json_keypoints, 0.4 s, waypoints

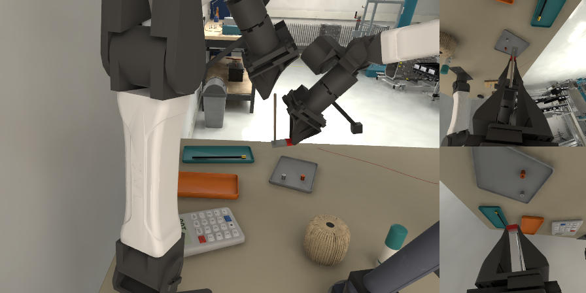R 388 -47 120, 26 53 -81, -96 9 -25, 19. L 363 58 250, 16 -56 -81, 96 -12 27, 26. Camera -204 250 425, 87 -16 -47, -16 -99 3
{"right": {"points": [356.9, -110.9, 217.0, 406.4, -48.7, 125.1, 369.0, -45.3, 115.4]}, "left": {"points": [343.9, 124.5, 348.0, 384.8, 54.9, 256.3, 341.0, 60.2, 244.1]}}

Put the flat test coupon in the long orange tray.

{"right": {"points": [348.0, -114.6, 210.1, 395.9, -50.7, 119.4, 368.4, -44.1, 114.1]}, "left": {"points": [327.4, 148.4, 298.8, 383.4, 65.2, 229.1, 339.7, 53.1, 223.4]}}
